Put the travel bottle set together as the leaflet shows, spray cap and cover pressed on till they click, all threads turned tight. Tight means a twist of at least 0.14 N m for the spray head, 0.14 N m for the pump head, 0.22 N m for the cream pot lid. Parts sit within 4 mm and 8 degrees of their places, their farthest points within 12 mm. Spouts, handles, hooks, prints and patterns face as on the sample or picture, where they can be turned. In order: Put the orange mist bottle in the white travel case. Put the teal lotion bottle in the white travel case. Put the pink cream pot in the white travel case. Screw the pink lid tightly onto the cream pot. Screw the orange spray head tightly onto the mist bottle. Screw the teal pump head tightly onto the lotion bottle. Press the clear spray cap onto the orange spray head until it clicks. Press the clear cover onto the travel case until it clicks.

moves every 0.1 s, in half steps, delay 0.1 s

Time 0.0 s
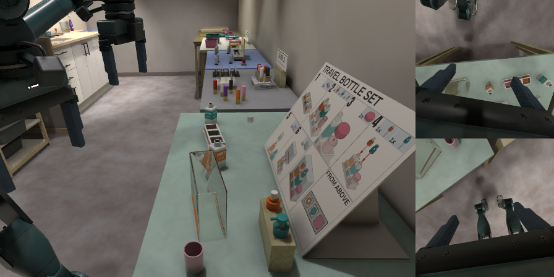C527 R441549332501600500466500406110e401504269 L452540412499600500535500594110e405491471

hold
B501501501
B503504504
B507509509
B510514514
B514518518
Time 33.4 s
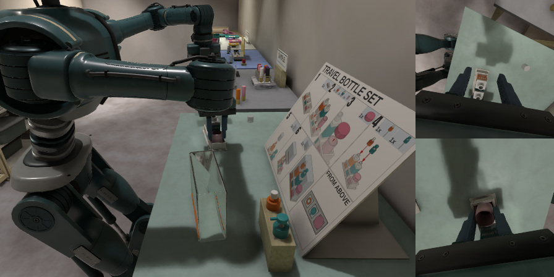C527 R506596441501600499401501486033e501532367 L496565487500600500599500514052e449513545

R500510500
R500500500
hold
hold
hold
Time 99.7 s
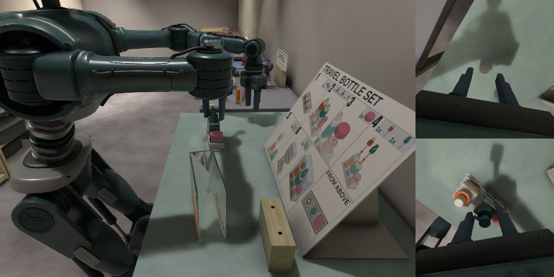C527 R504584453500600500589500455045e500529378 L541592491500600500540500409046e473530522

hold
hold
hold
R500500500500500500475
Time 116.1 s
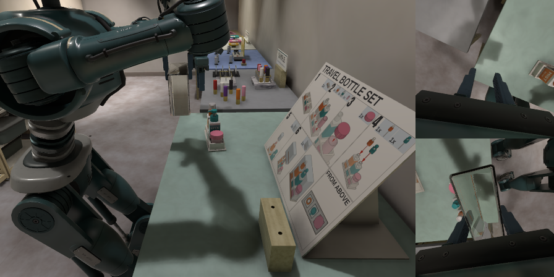C527 R477550450500600499400500490056e498507379 L492579512499600500520500402036e431526555

hold
R500500498500500500500
R504500499
R520500500
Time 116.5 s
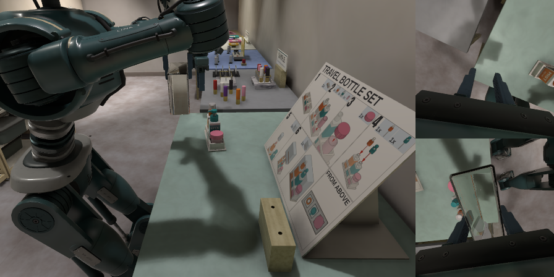C527 R477550450500600499400500491056e498507379 L492579512499600500520500402036e431526555

R541500502
R566500505500498500500
R586502509
R586502509
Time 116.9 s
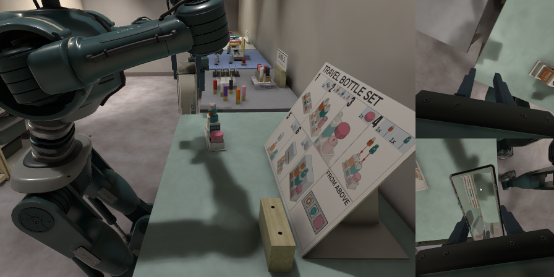C527 R488550451500600499400499490056e499509378 L492579512499600500520500402036e431526555

R575502505502498498500
R552514504501498496500
R529530502503500493500
R508546500503500493500
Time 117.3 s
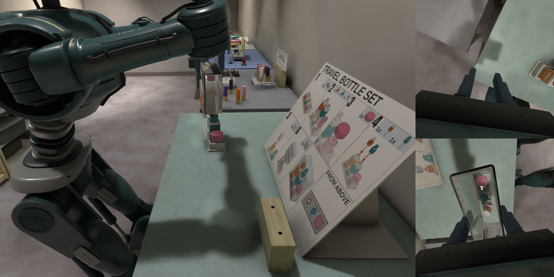C527 R502551452501600500401501489056e499510378 L492579512499600500520500402036e431526555

R497556496504500491500
R491560496504500491500
R491554496504500491500
R491548494504500491500
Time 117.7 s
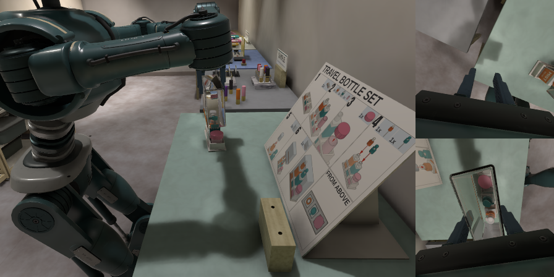C527 R502565452508600503401508489056e500517375 L492579512499600500520500402036e431526555

R493540493504500491500
R493532493503500493500
R493522495
R496512499
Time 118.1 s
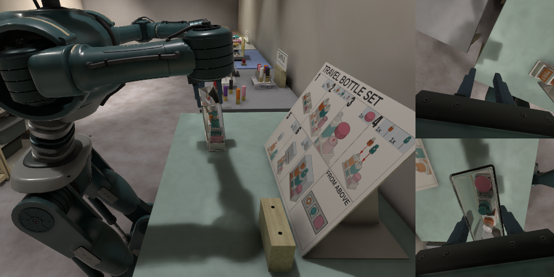C527 R501572451513599505402514490056e501519373 L492579512499600500520500402036e431526555

hold
hold
hold
R500502500
R500506500
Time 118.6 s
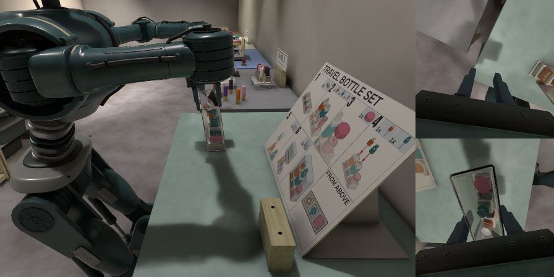C527 R500574451513599505402514490056e501520373 L492579512499600500520500402036e431526555

R500508500
R500510500
R500510500
R500510500
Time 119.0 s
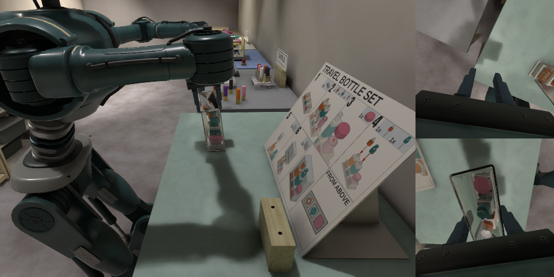C527 R500576451513599505402514490056e501521373 L492579512499600500520500402036e431526555

R500508500
R500500500
hold
hold
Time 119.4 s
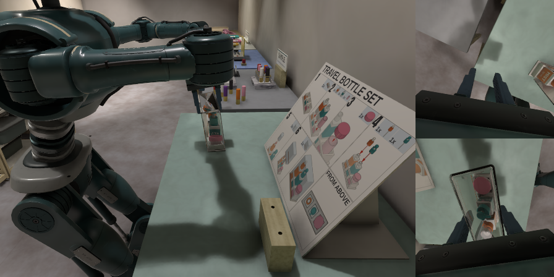C527 R500576451513599505402514490056e501522373 L492579512499600500520500402036e431526555

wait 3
R500498502
R503496505
R504496507
R506498509
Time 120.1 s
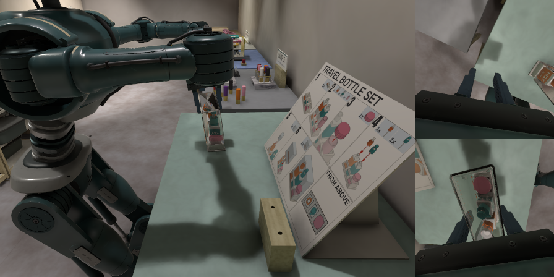C527 R500576451513599505402514490056e501521373 L492579512499600500520500402036e431526555

R505500507
R505500505
R505502503498500502500
R504504501497500507500
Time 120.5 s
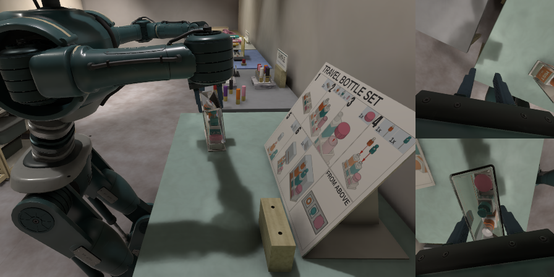C527 R502576453513599505401513490056e501521375 L492579512499600500520500402036e431526555

R507508503496500511500
R509510504495500513500
R511510504495500513500
R509512504494500511500
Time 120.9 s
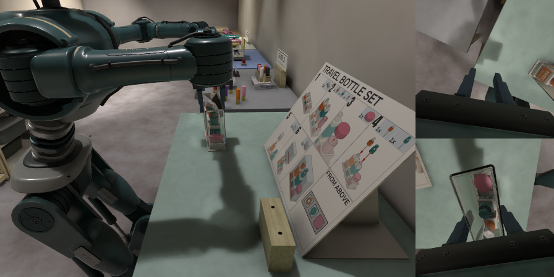C527 R503577453506600502401506489056e501523376 L492579512499600500520500402036e431526555

hold
hold
hold
hold
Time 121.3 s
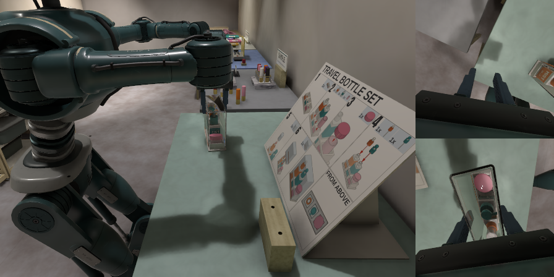C527 R504579454501600500401501489056e500524379 L492579512499600500520500402036e431526555

R502506500
R502510500
R500512500
R500512500
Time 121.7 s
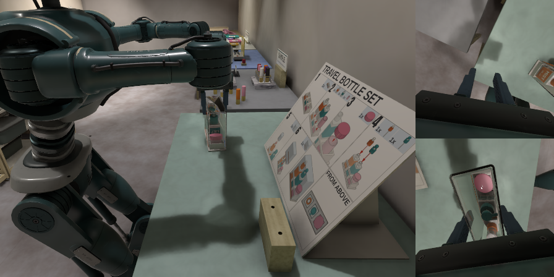C527 R504580454501600500401501489056e500525379 L492579512499600500520500402036e431526555

R500512500
R500512500
R500518500
R498520498
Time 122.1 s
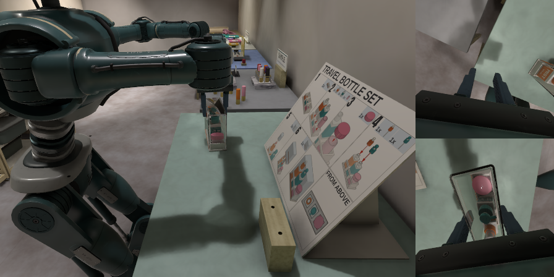C527 R505581454501600500401501489056e500526379 L492579512499600500520500402036e431526555

R498526498
R500530498
hold
hold
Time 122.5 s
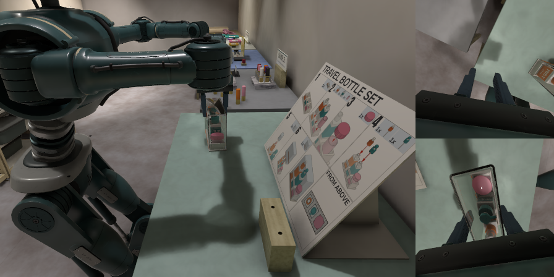C527 R504581454501600500401501489056e500526379 L492579512499600500520500402036e431526555

R500520498
R500512498498500502519
R498510498
R498508500
hold
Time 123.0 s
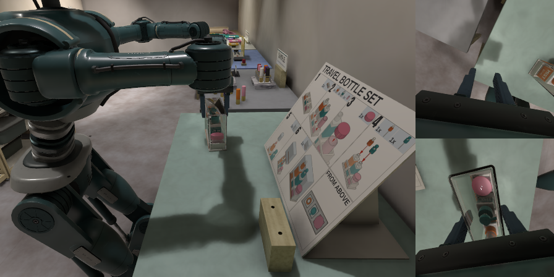C527 R504583454500600499401500489072e500526379 L492579512499600500520500402036e431526555

hold
hold
R500496500
R500484500
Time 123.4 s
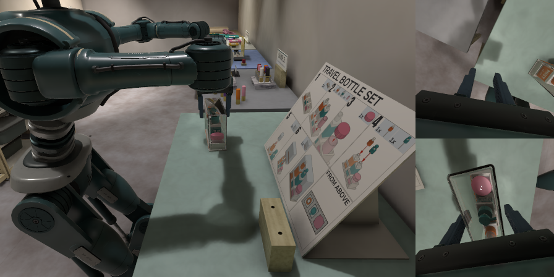C527 R504582454500600499401500489075e500526379 L492579512499600500520500402036e431526555

R500466500
R500444500
R502428500
R502428500
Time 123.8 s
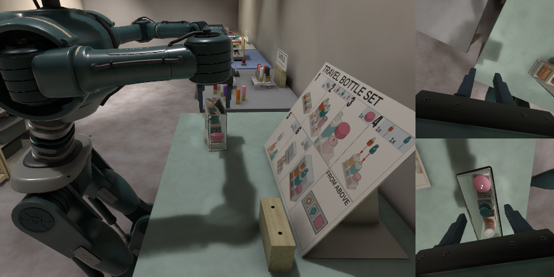C527 R504571454500600499401500489075e500520379 L492579512499600500520500402036e431526555

R500438500
R500456502
R500470500
R500484500
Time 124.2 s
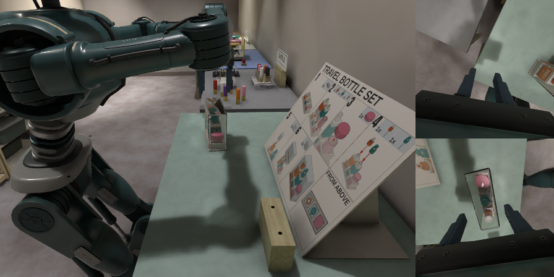C527 R504561454500600499401500489075e499515379 L492579512499600500520500402036e431526555

hold
hold
hold
hold
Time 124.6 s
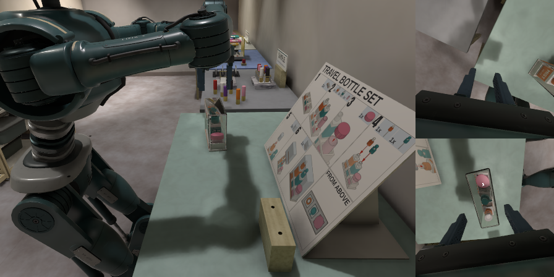C527 R504560454500600499401500489075e499515380 L492579512499600500520500402036e431526555

hold
hold
hold
hold
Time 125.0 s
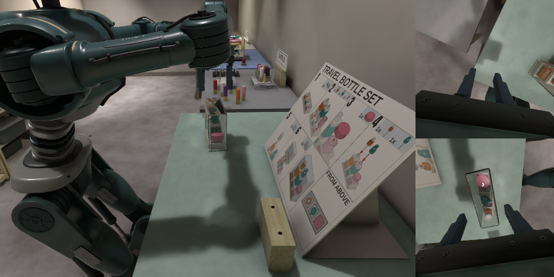C527 R504560454500600499401500489075e499515380 L492579512499600500520500402036e431526555

hold
hold
hold
hold
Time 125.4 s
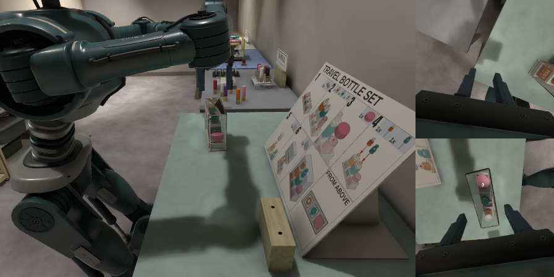C527 R504560454500600499401500489075e499515380 L492579512499600500520500402036e431526555

done
